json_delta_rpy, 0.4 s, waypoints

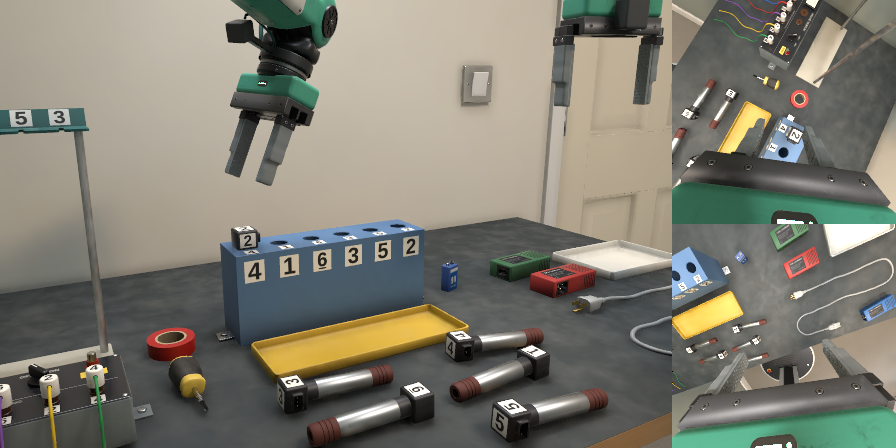R 579 -71 327, 0 0 -100, 0 -100 0, 110. L 666 375 240, -16 38 -91, 87 50 6, 56. Camera -44 450 344, 94 -25 -24, -26 -97 -1

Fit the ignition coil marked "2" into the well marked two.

{"right": {"position": {"x": -0.2, "y": -0.4, "z": 0.3}, "rotation": {"roll": 0.1, "pitch": 0.0, "yaw": 0.0}}, "left": {"position": {"x": 47.5, "y": -11.7, "z": -51.1}, "rotation": {"roll": 3.9, "pitch": 6.2, "yaw": -17.3}}}
